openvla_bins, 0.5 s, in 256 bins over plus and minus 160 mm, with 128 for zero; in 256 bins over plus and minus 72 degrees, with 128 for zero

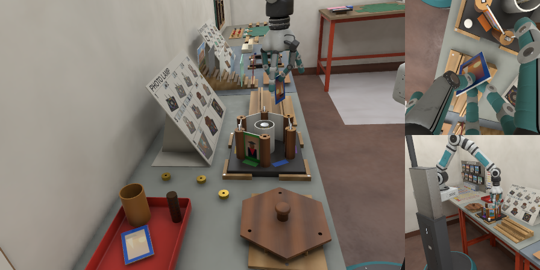R 242 -183 907, 12 87 48, -72 -26 64, 1, tips 0 -6 146, 90 -29 145, 6 8 147, -6 7 148, -91 -29 145. Base. Camera 502, -12 -87 -48

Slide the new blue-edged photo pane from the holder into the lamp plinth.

102 156 41 132 150 140 0 128 128 128 128 128 128 128 128 128 128 128 128 128 128 128 128 128 128
